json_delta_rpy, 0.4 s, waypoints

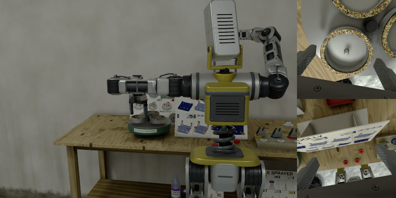R 478 -42 382, 1 0 -100, 0 -100 0, 110. L 368 471 138, 0 0 -100, -58 -82 0, 110. Base. Camera -1278 116 594, 96 17 -21, 17 -99 -3

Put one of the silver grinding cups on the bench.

{"left": {"position": {"x": -0.3, "y": 0.1, "z": -24.8}}}
